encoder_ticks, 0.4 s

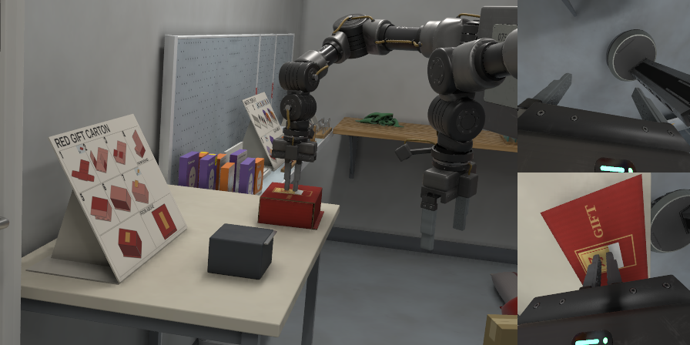R joints 92 61 -120 100 -62 -4 -115, 452 -464 84, 1 0 -100, -89 45 -1, 11. L joints 95 44 -108 132 -71 -1 123, 378 248 166, -8 -10 -99, -79 -60 12, 110. Torso joints 850. Base. Camera 1009 1430 506, -23 -95 -20, -97 22 7
3100,2738,680,3191,1343,2004,742,11,3133,2547,824,3545,1236,2032,3451,110,850,0,0,2048

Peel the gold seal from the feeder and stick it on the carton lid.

3091,2735,679,3183,1351,2004,738,11,3133,2545,825,3542,1236,2034,3451,110,850,0,0,2048
